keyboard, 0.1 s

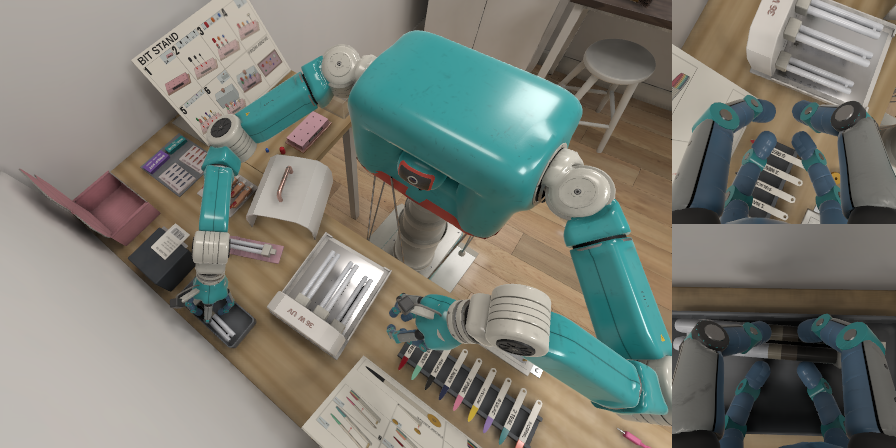R -384 804 176, -32 84 -44, -22 38 90, 33, tips 0 -22 123, 23 0 123, 0 24 122, -25 0 122. L 60 608 106, -60 79 13, -40 -44 80, 22, tips 0 18 123, 18 0 123, 0 -18 123, -18 0 123. Base. Camera 828, -8 89 45, 100 9 0

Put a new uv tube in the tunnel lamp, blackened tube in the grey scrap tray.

R> d1 r6 w1 L> x1
